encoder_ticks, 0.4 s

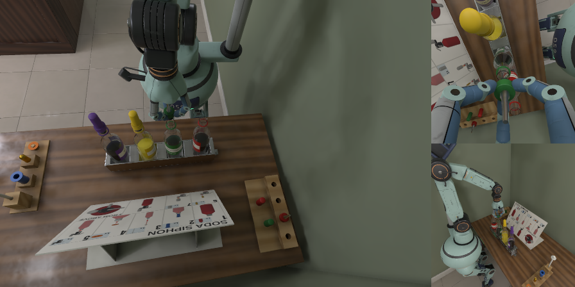R joints 8 -16 133 1 54 -143, 265 -35 303, 1 0 -100, -71 71 -1, 23, tips 0 -18 146, 19 11 146, -16 9 146. Torso joints 263. Base. Camera 613 -6 811, -43 15 -89, 12 99 10
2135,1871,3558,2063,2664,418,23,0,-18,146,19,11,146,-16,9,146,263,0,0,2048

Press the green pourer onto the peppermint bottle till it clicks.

2132,1901,3581,2063,2610,420,9,0,-4,139,1,0,136,2,-1,136,263,0,0,2048
